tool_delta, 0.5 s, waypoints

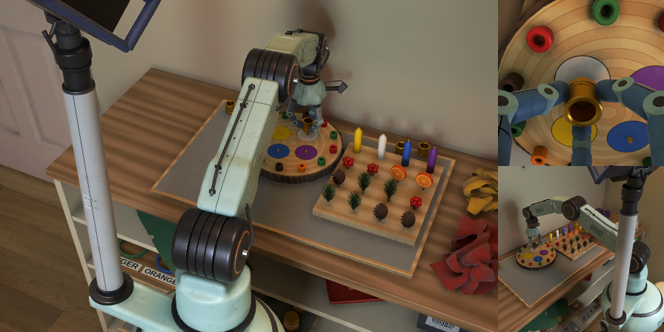R 115 1180 1445, 0 100 1, -48 1 -88, 25, tips 0 -20 146, 18 11 146, -18 11 146. Base. Camera 1258, -3 68 73, 100 4 0

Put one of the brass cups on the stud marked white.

R500500518500500500485t500510495i486492493m514492493
